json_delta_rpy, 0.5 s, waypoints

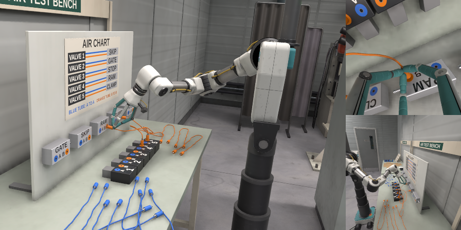R 651 -132 147, 54 -3 -84, 69 59 42, 1, tips 0 -6 200, 12 -2 198, -3 1 196. Base. Camera 81 1217 607, 21 -94 -26, -97 -24 7

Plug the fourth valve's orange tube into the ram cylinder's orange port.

{"arm": {"position": {"x": 12.1, "y": 0.0, "z": 2.0}, "rotation": {"roll": 0.1, "pitch": -0.8, "yaw": -0.1}, "grip": 0.11, "thumb": {"thumb_x": 0.0, "thumb_y": 22.3, "thumb_z": -9.1}, "index": {"index_x": -25.4, "index_y": -6.1, "index_z": -9.9}, "middle": {"middle_x": 15.9, "middle_y": -8.7, "middle_z": -7.5}}, "base": {"forward": 0.0, "left": 0.1, "turn_left": 0.0}}
